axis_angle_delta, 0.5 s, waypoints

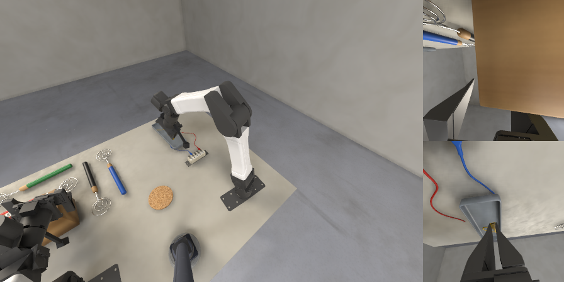R 450 -157 63, 45 15 -88, -27 96 2, 9. L 353 300 118, 97 -12 -20, 16 96 23, 75. Camera -94 -42 642, 55 -35 -76, -53 -84 0

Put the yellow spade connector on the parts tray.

right position: -1.0 -0.7 -4.0; rotation: -0.22 0.97 0.05 2.6; gripper: 0.0
left position: 0.0 0.0 0.0
